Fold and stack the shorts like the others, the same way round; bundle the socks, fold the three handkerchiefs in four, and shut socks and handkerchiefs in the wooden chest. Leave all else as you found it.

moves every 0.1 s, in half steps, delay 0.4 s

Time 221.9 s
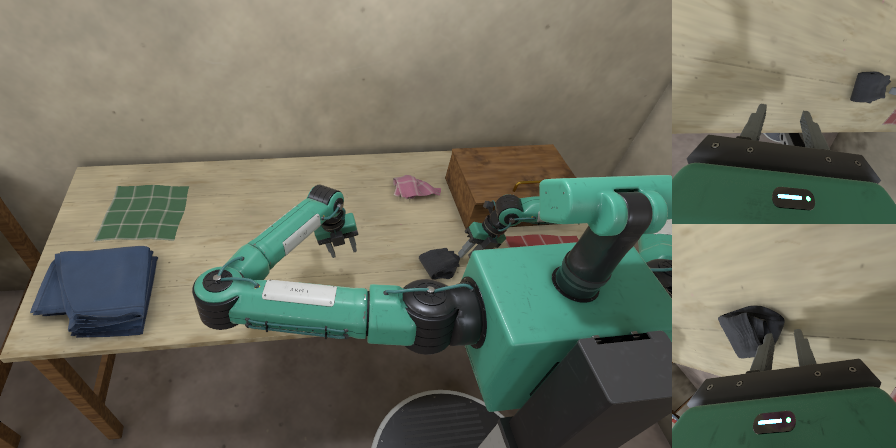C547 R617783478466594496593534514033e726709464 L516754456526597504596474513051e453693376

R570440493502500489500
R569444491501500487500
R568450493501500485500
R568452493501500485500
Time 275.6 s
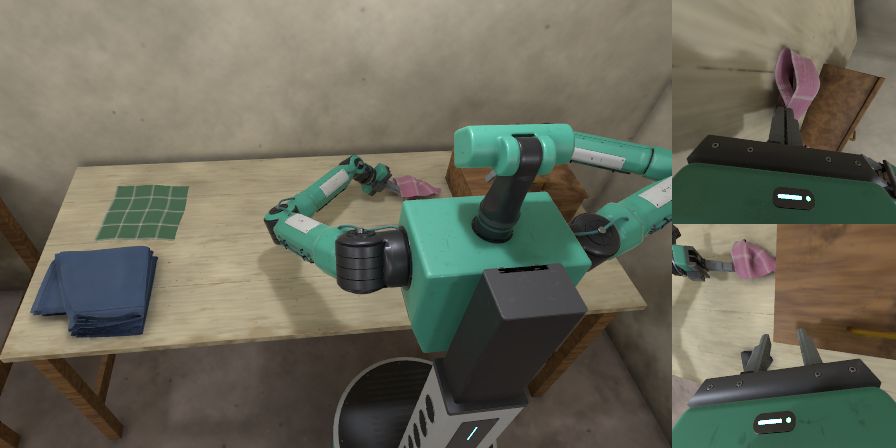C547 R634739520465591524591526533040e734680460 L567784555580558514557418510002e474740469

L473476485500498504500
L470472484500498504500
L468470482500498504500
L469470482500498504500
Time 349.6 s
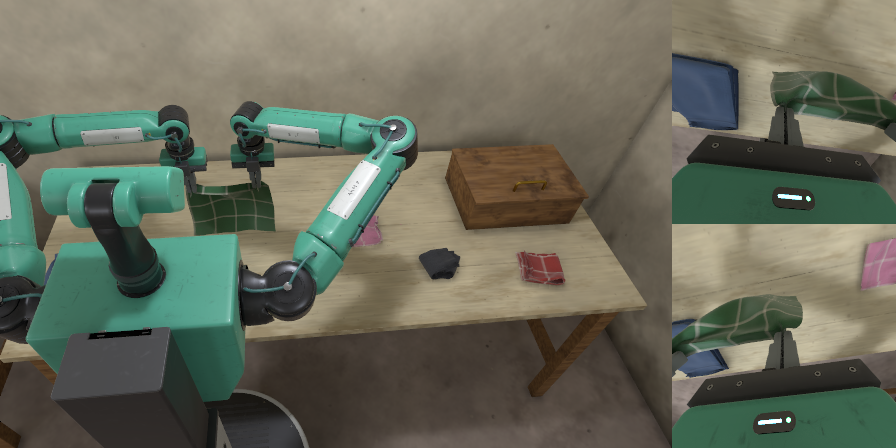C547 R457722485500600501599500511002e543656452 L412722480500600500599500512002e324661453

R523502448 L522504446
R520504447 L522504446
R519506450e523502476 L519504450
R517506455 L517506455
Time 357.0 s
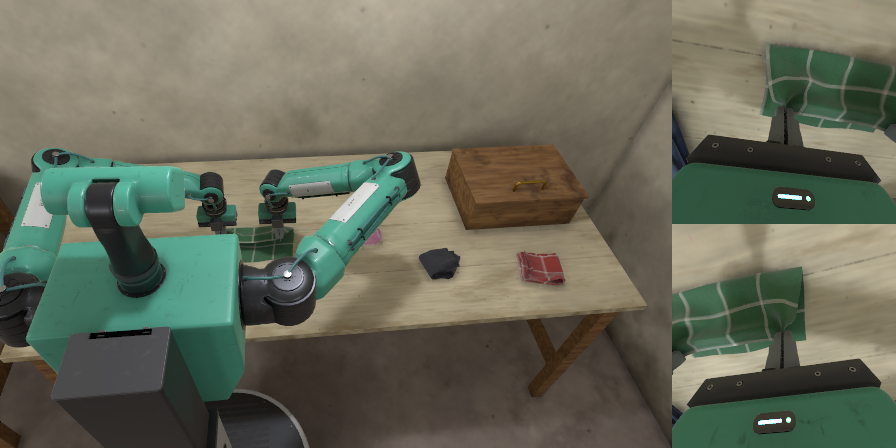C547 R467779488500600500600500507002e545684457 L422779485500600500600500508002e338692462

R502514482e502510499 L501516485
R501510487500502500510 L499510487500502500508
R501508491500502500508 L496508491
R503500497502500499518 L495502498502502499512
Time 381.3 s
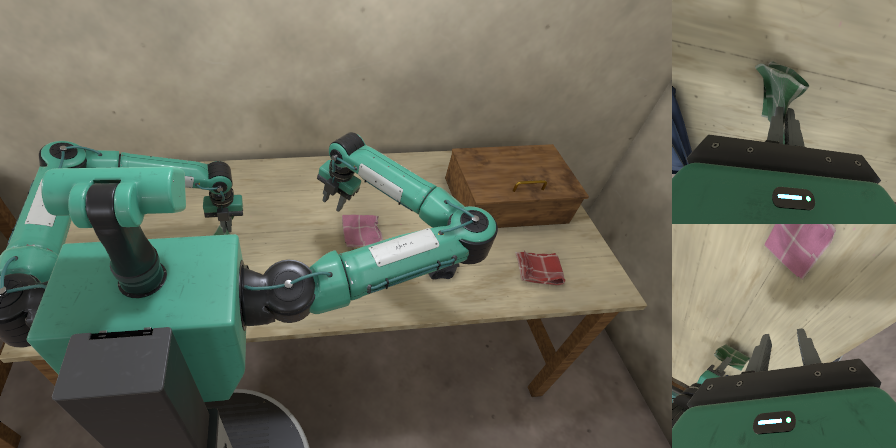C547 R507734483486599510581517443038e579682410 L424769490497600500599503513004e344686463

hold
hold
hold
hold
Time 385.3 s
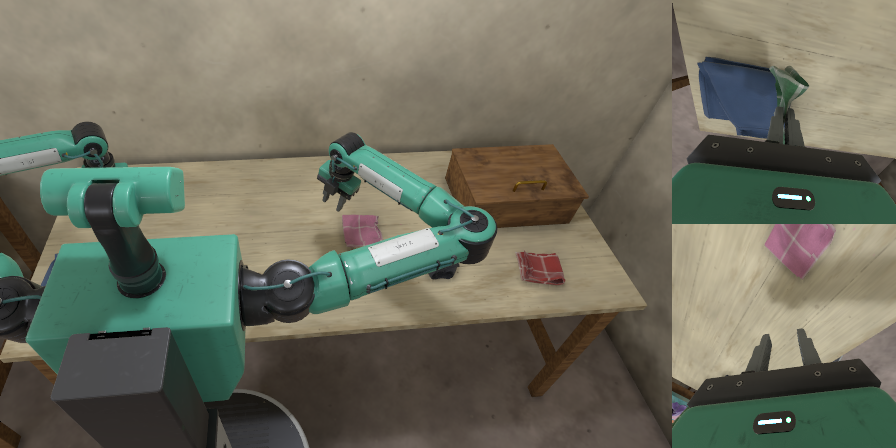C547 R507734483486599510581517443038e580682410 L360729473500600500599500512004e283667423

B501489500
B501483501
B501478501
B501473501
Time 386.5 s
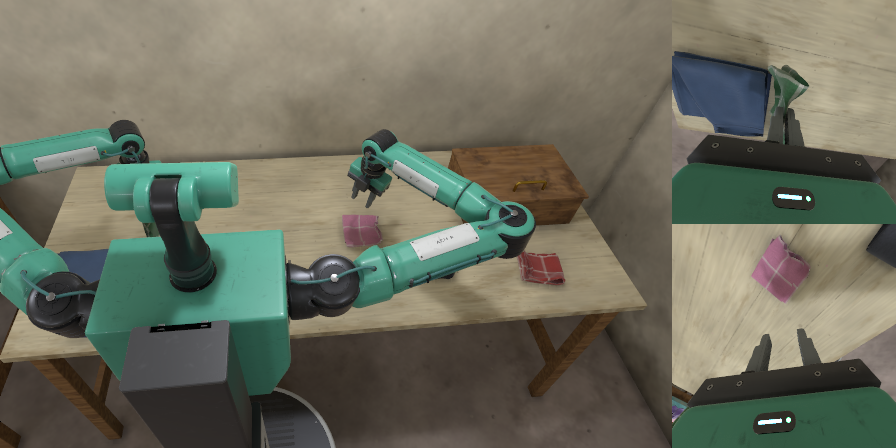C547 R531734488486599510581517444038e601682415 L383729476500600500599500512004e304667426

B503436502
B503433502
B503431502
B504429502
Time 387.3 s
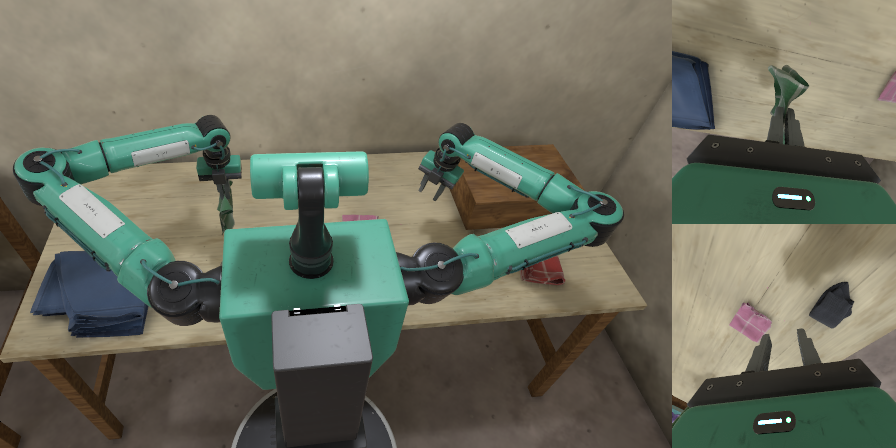C547 R582734497486599510582517445038e652682424 L435729484500600500599500513004e355667432

B503425502
B503426502
B504427502
B504428502
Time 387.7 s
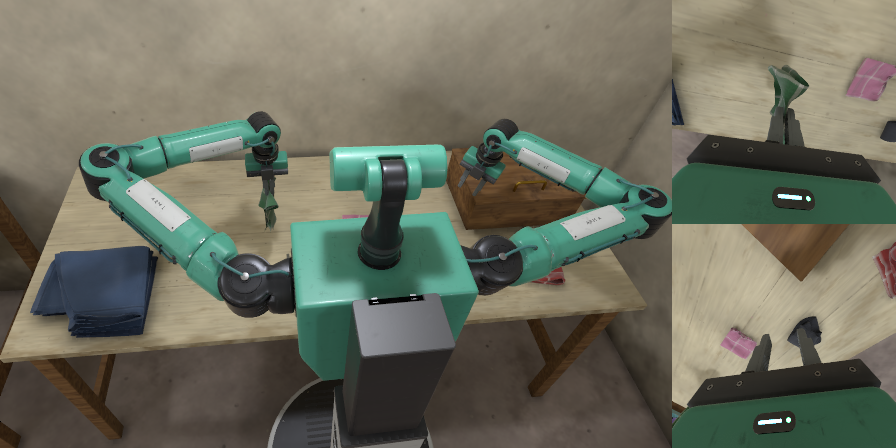C547 R617734504486599510582517445038e691682433 L470729490500600500599500514004e394667438

B503430502
B503432502
B504434502
B504437502
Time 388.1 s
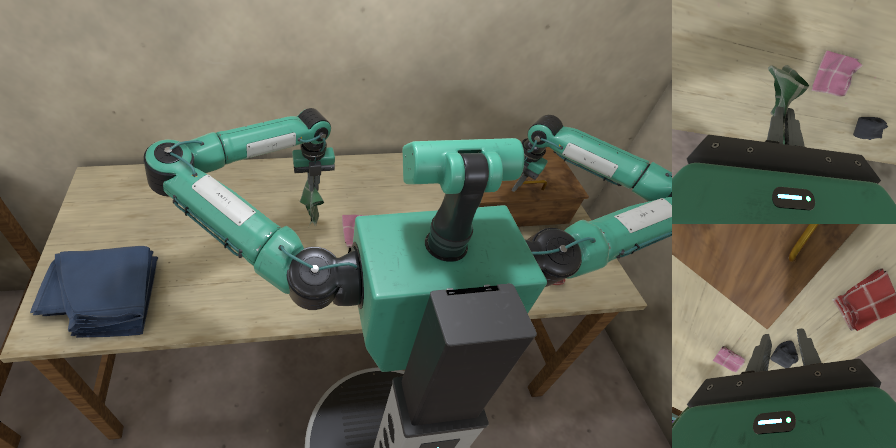C547 R644734509486599510582517446038e715682437 L497729494500600500599500515004e417667442

B503440502
B502443501
B502447501
B503451501
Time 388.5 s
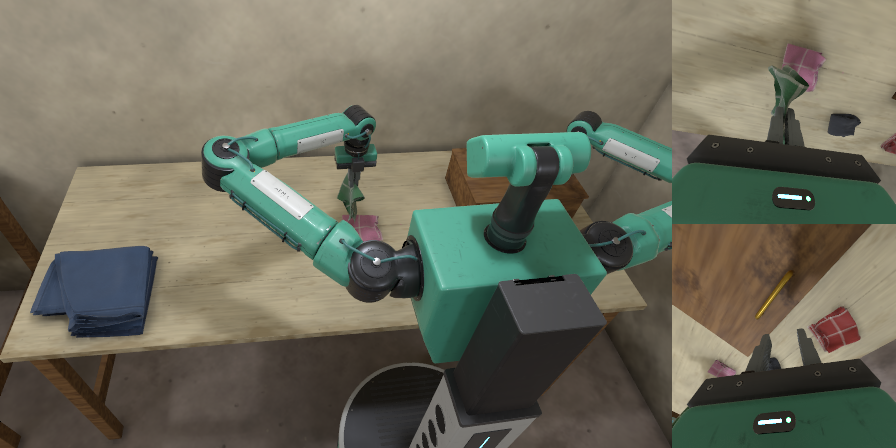C547 R673734515486599510583517446038e744682444 L525729499500600500599500515004e447667446

B503455502
B502459502
B501464501
B501469500
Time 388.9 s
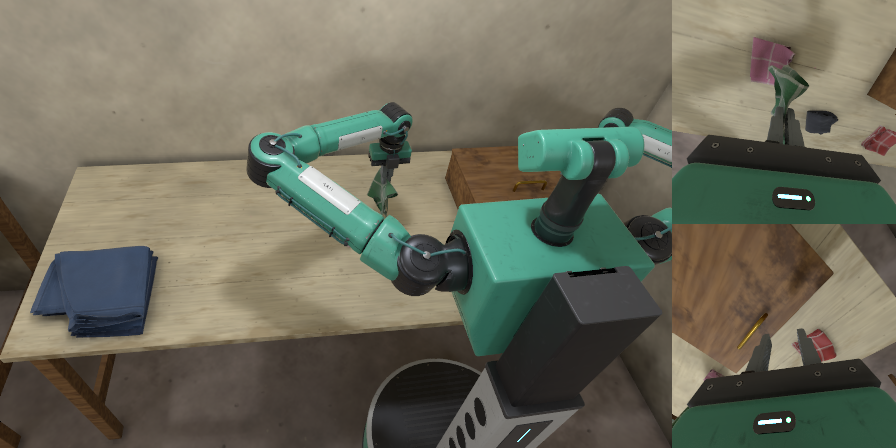C547 R696734520486598509583517447038e768682449 L549729503500600500599500516004e471667450

B501474501
B501480501
B501485500
B501490500
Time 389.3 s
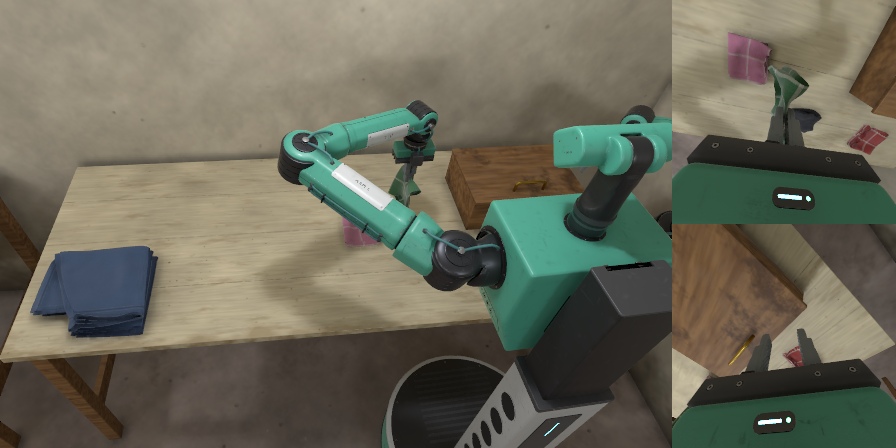C547 R712734523486599509583517447038e785682453 L565729507500600500599500516004e488667453

hold
hold
hold
hold
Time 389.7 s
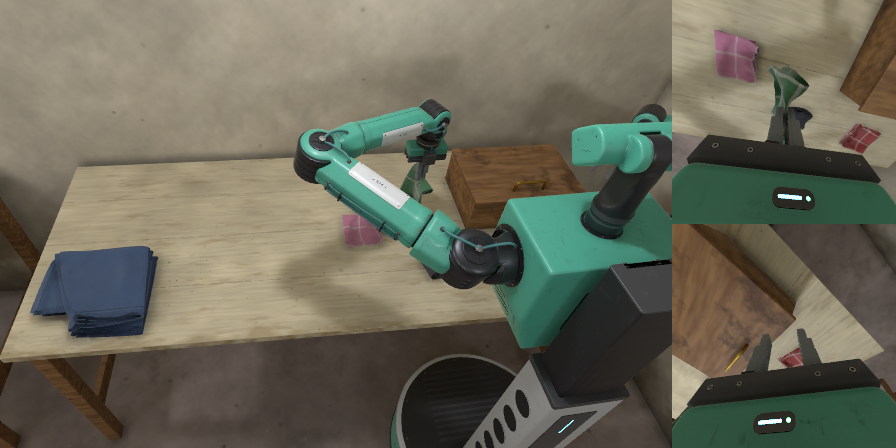C547 R720734525486599509583517447038e795682456 L573729508500600500599500516004e498667455

hold
hold
hold
hold
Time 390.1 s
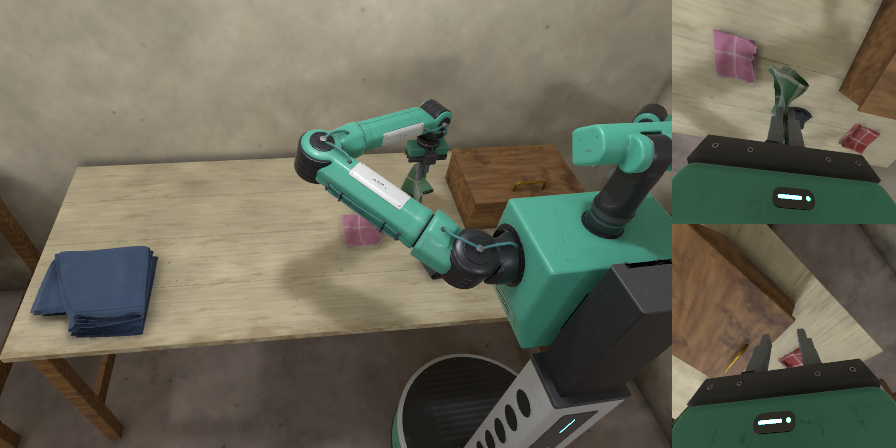C547 R720734525486599509583517447038e795682456 L573729508500600500599500516004e498667455

R476498499499510498503
R455498500497522497500
R445500502495526498500
R447500501495526498500
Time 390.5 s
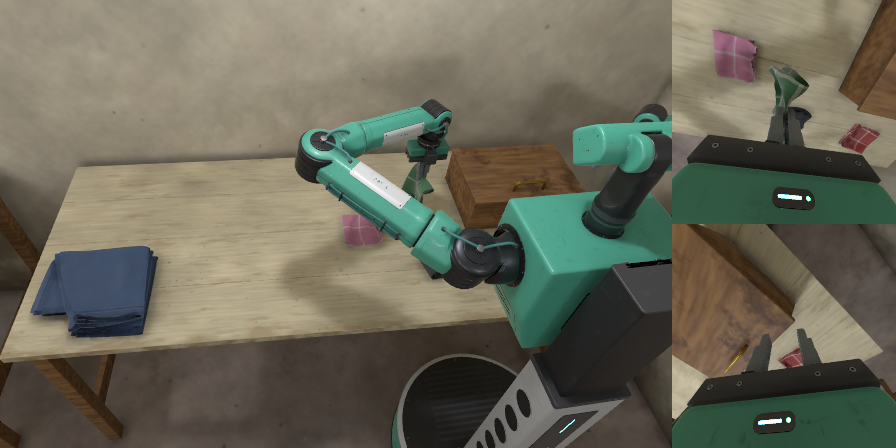C547 R720734525486599509583517447038e795682455 L573729508500600500599500516004e498667455

R447500501497526497500
R448498498497526497500
R448500498497526497500e462478553
R447500501495526498500e464476550
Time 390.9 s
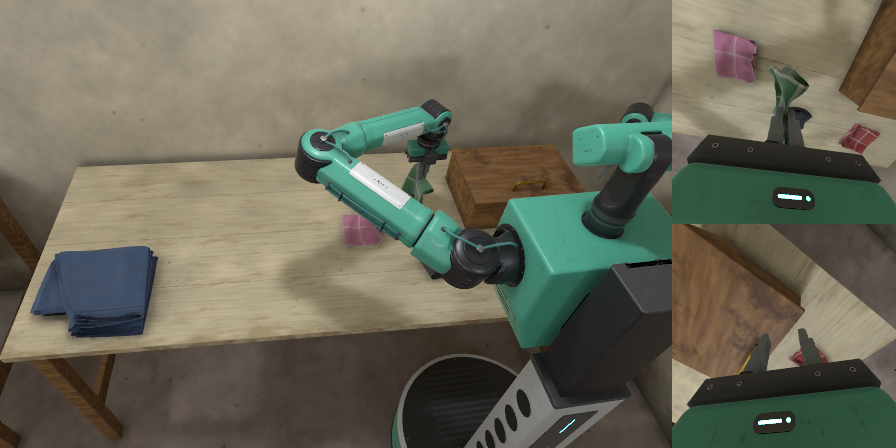C547 R711734526489599508574514435041e792679463 L573729508500600500599500516004e498667455

R447500501495524498500e461476549
R447500501497524497500e455482551
R449498500497526497500e455486549
R449498500495526498503e456488547
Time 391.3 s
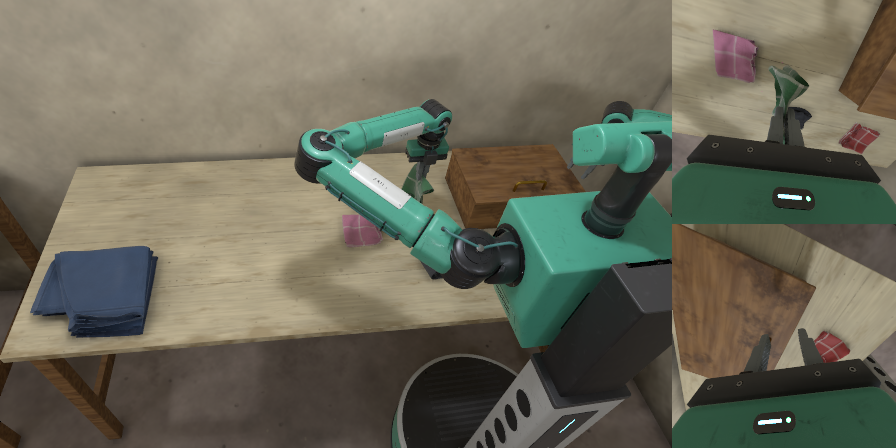C547 R700734526493599507560510421041e785675473 L573729508500600500599500516004e498667455

R449500500496526500500e453486544
R448500498497526499500
R448500498497526497500
R447500501497524497500
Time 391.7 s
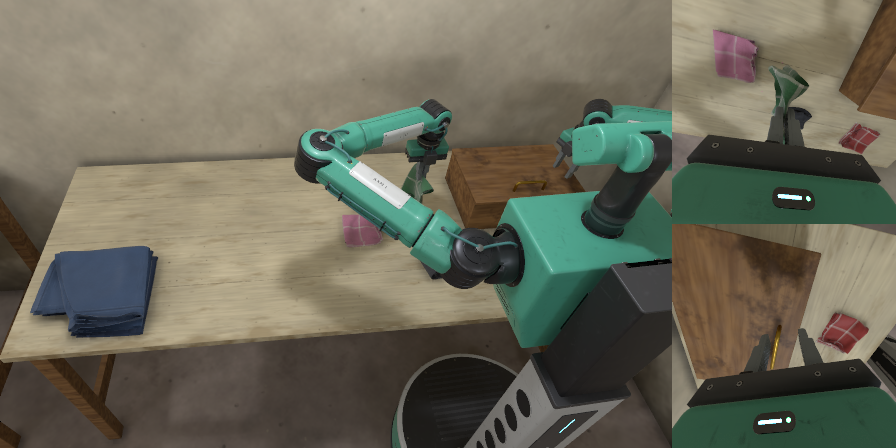C547 R689735527496600505544506410041e776671484 L573729508500600500599500516004e498667455

R447500501495524498500
R452500499495524498500
R471498498497516499500
R490498497
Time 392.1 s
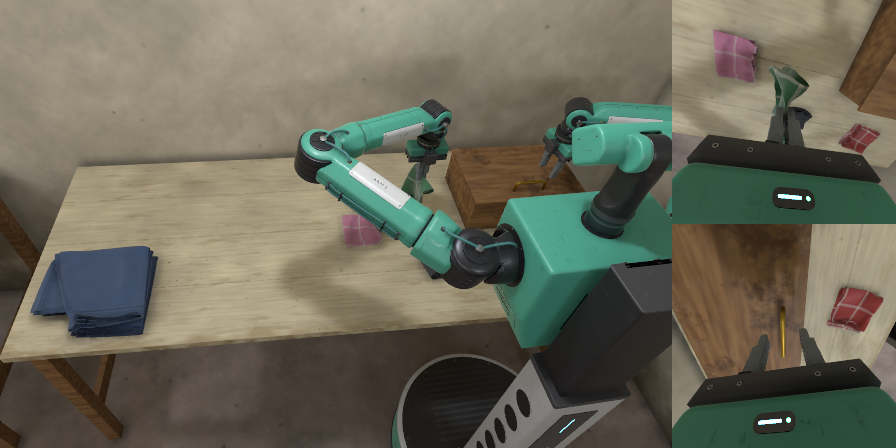C547 R676735527499600502524502403044e763667495 L573729508500600500599500516004e498667455

hold
R501498497
hold
hold
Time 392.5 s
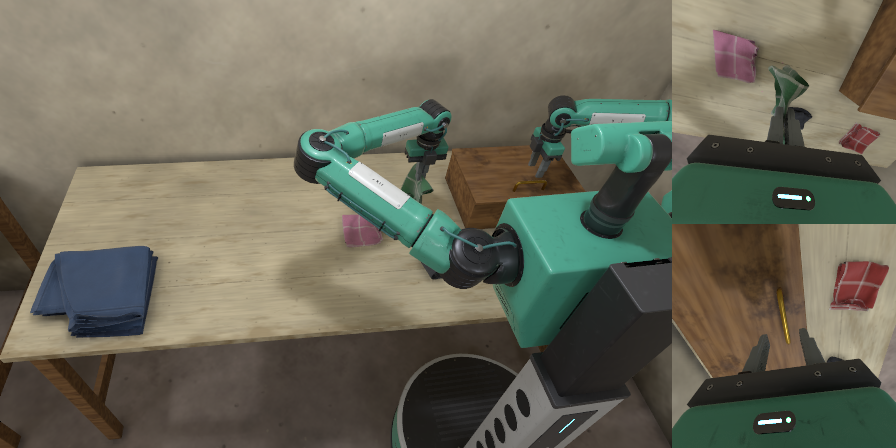C547 R669735527500600500512500401044e757666499 L573729508500600500599500516004e498667455

R501512497
R503524497
R505530496e499508503
R505532496502500499497
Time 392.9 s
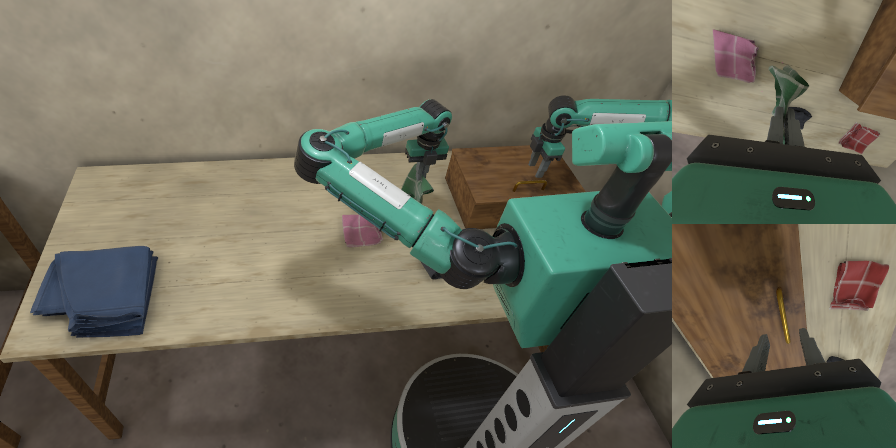C547 R669735527500600500512500401044e757666499 L573729508500600500599500516004e498667455

R503530497
R503530497
R504530499
R505530496
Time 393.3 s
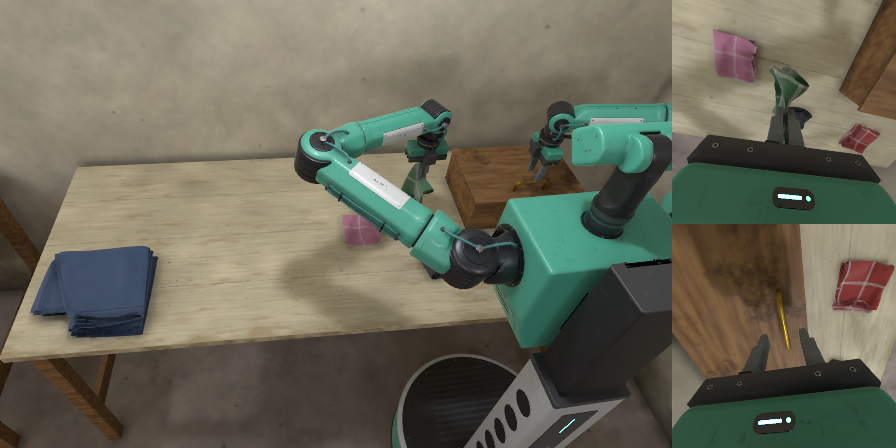C547 R670741527500600500512500401044e757668500 L573729508500600500599500516004e498667455

R505530496
R503528497
R501518497
hold
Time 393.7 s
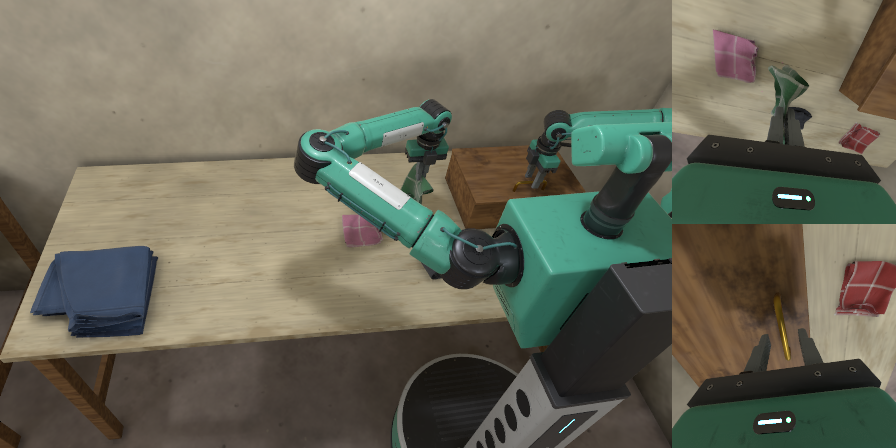C547 R670748527500600500512500401041e757671500 L573729508500600500599500516004e498667455

hold
hold
R501498497500500500494
R501498497
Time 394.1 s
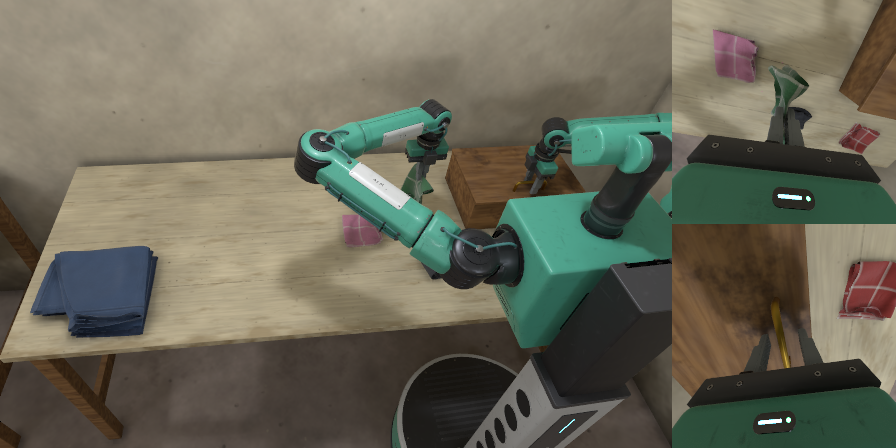C547 R671753527500600500512500401041e757674501 L573729508500600500599500516004e498667455

R501498497500500500494
R501498497500500500494
hold
hold
R499498498500500500494
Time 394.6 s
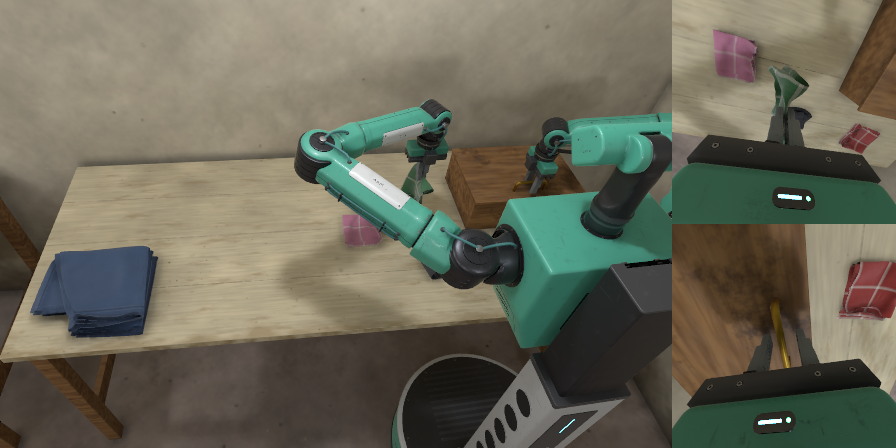C547 R671753527500600500512500401032e757674501 L573729508500600500599500516004e498667455

hold
R499498498500500500496
hold
R501498497500500500494
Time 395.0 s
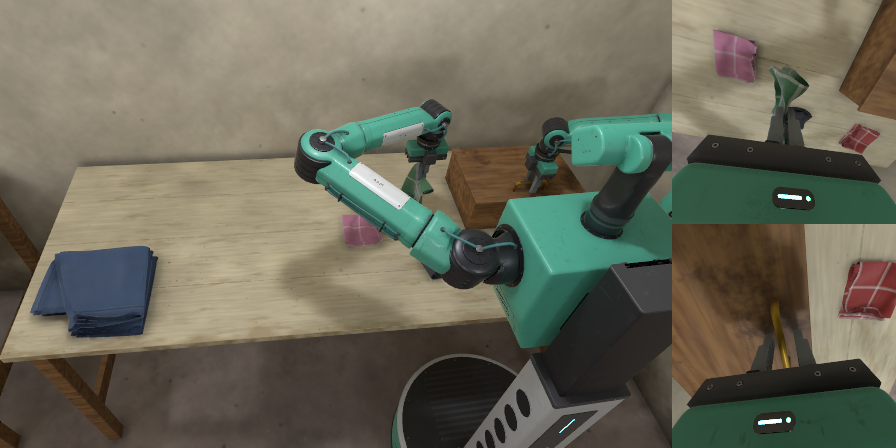C547 R671753526500600500512500401023e757674501 L573729508500600500599500516004e498667455

hold
R501498497500500500496
hold
R500498496500500500497
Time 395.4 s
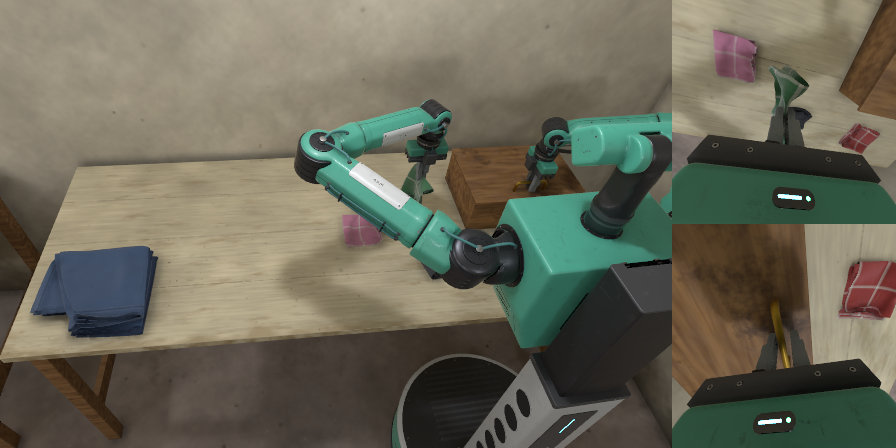C547 R670753527500600500512500401014e757674501 L573729508500600500599500516004e498667455

hold
hold
hold
hold
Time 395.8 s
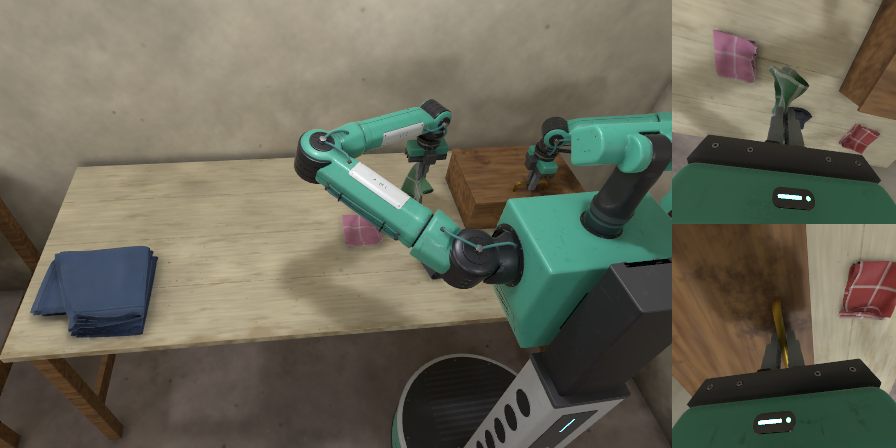C547 R670753527500600500512500401010e757674501 L573729508500600500599500516004e498667455

hold
R500496496
R501492497
R501488497
R501484497
R501484497
R501482497
R500482500
R500480500
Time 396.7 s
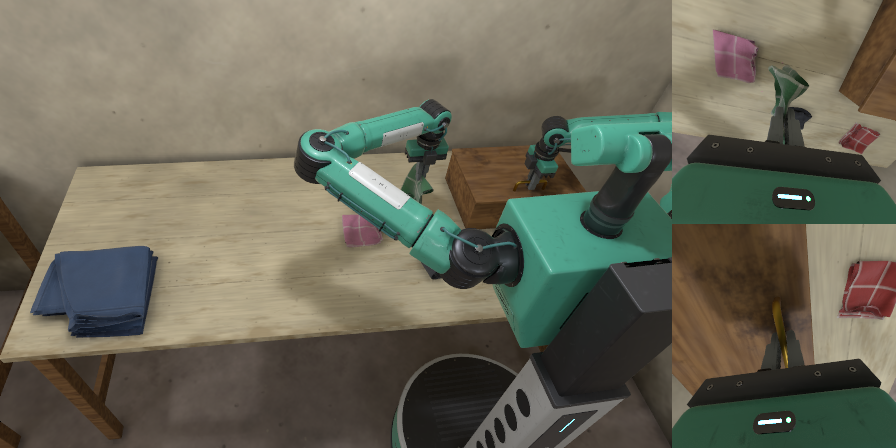C547 R670752527500600500512500401010e757673501 L573729508500600500599500516004e498667454

R500480500
R500480500
R500478500
R500476500
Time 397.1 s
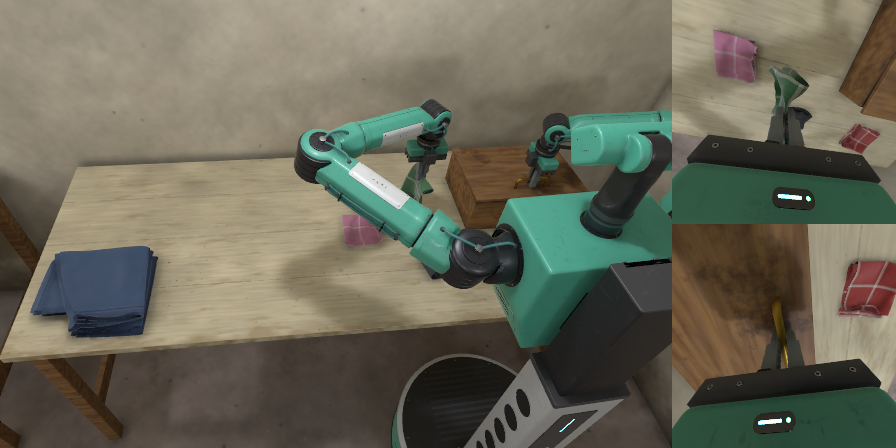C547 R670749528500600500512500401010e757672501 L573729508500600500599500516004e498667454

R501476502
R500476500501498502500e497486499
R500482500
hold
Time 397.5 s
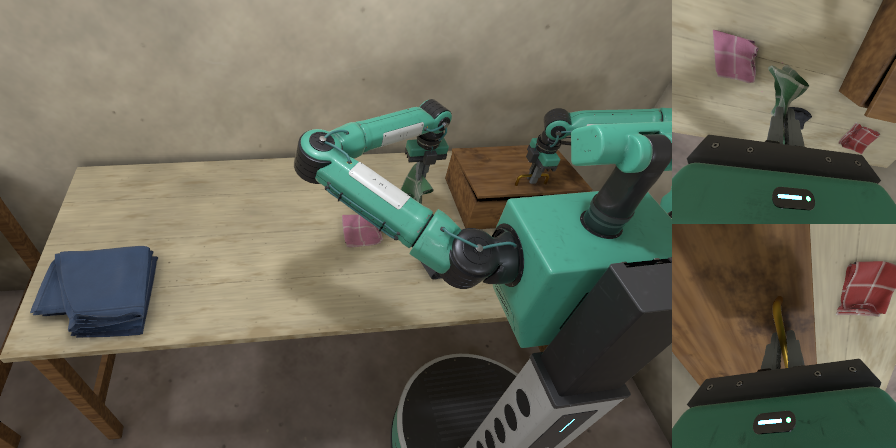C547 R670746529500600500512500401010e757671500 L573729508500600500599500516004e498667454

R500494496
hold
R500492496
R501478502
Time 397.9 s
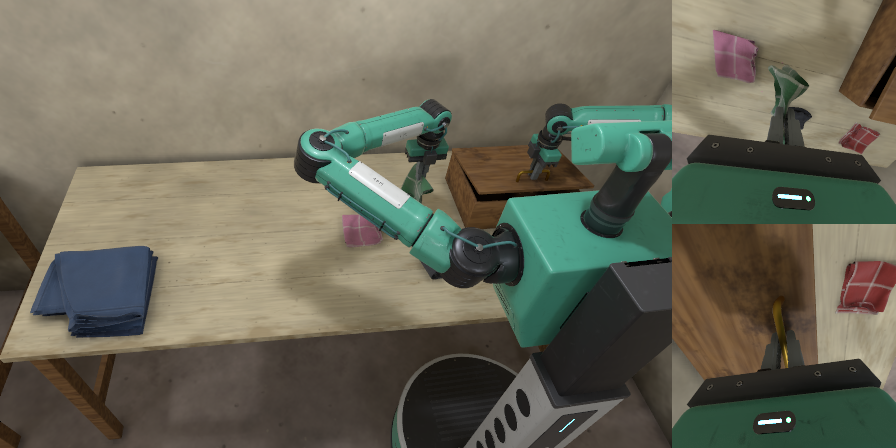C547 R670743529500600500512500401010e757669500 L573729508500600500599500516004e498667455

R499460509
R499452513
R499454513
R498456516
R498456518
R496456519
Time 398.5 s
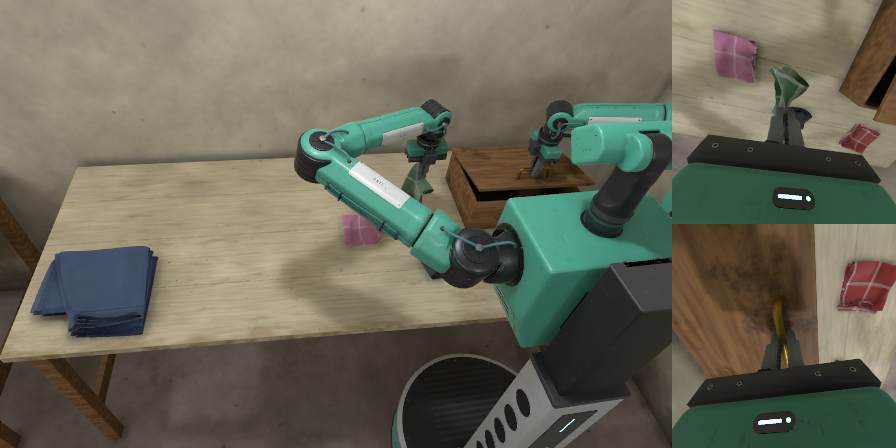C547 R670740531500600500512500401010e757668500 L573729508500600500599500516004e498667455

R497458520
R496458523
R496460523
R496462523
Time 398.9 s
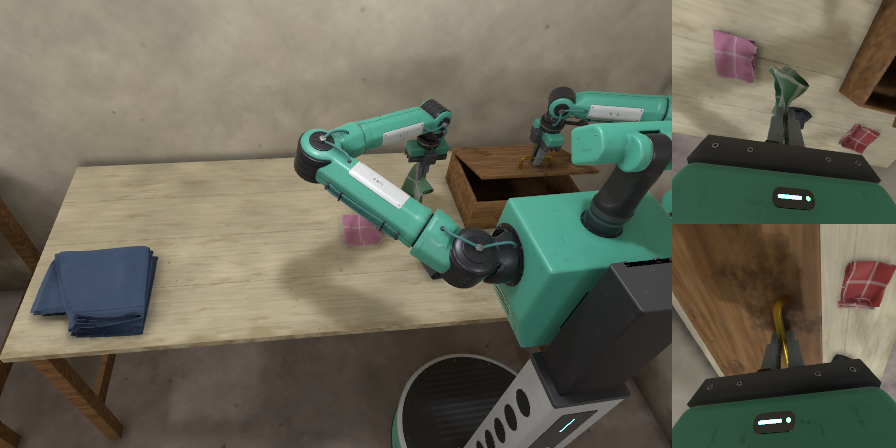C547 R670732535500600500512500401010e756665500 L573729508500600500599500516004e498667455

R495462526e481482505
R495458527
R495460527
R494462530
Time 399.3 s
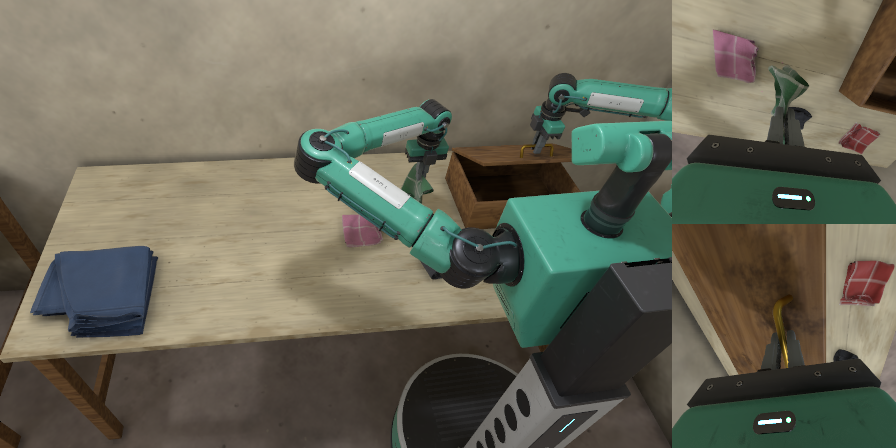C547 R669724541500600500511500401010e753662501 L573729508500600500599500516004e498667455

R494466528
R494468530
R492468531
R493470533
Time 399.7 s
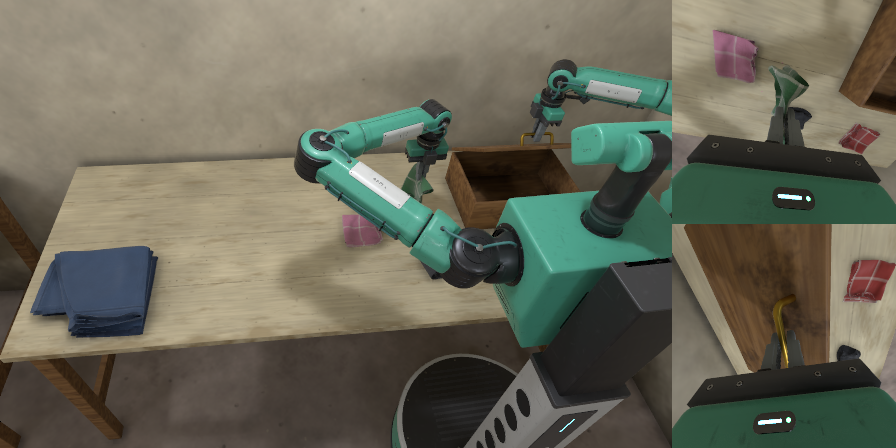C547 R668717547500600500511500401010e750659501 L573729508500600500599500516004e498667455

R492472531
R495480519
hold
hold
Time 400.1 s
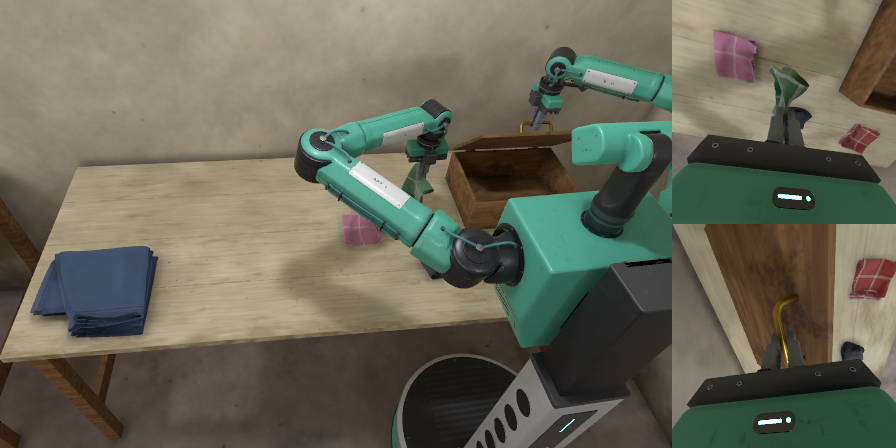C547 R667712555500600499511499401010e746658503 L573729508500600500599500516004e498667454

hold
hold
R495488510
R492480524
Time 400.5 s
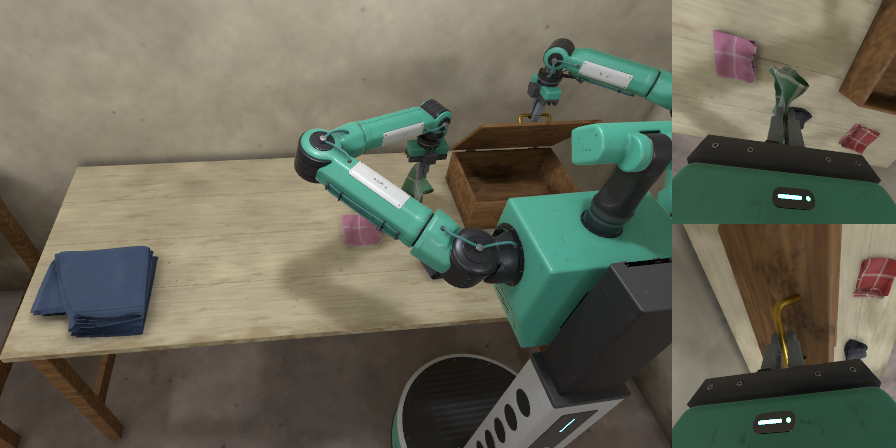C547 R667709560500600500511500401010e743657504 L573729508500600500599500516004e498667455

R491480531
R491480533
R491482533
R491484533
R491486533
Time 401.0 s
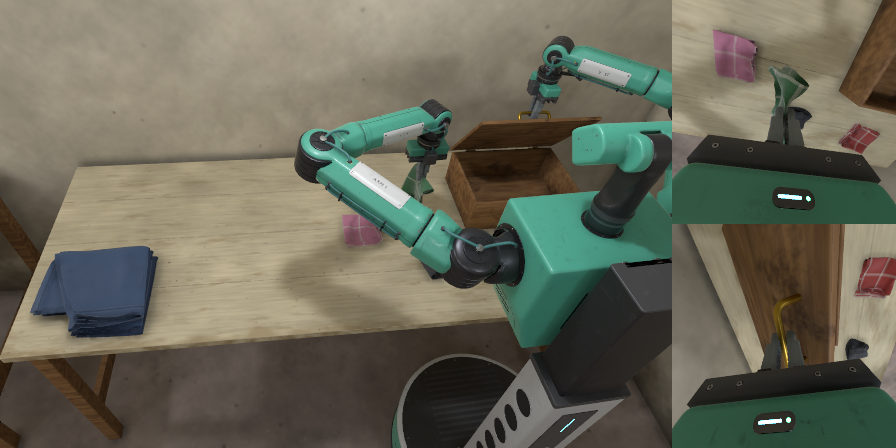C547 R667708562500600500511500401010e740657505 L573729508500600500599500516004e498667454

R489488534
R489490534
R489492534
R490494536e457502512
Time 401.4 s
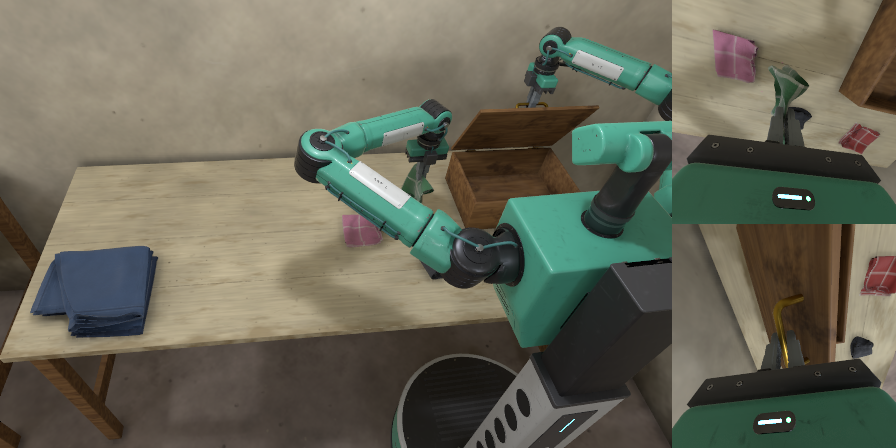C547 R666705570501600499511499401010e735657508 L573729508500600500599500516004e498667455

R490496536
R489498534
R489500532
R490500530
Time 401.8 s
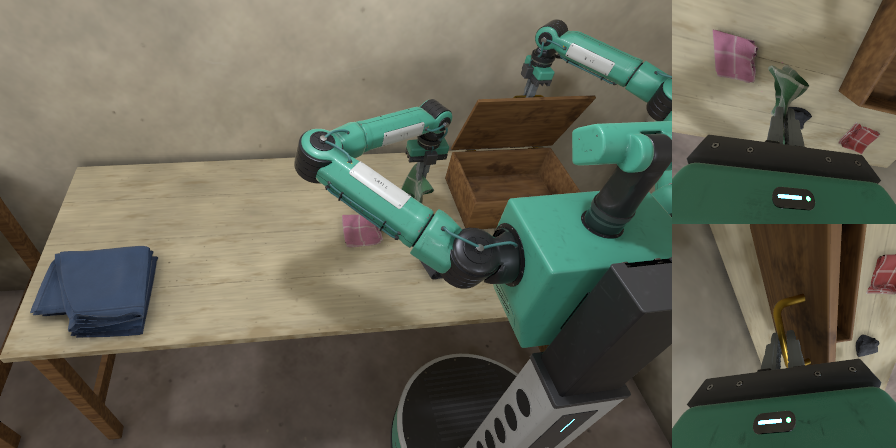C547 R665703578501600499511499401010e728658510 L573729508500600500599500516004e498667455

R491502527
R491502516
hold
hold
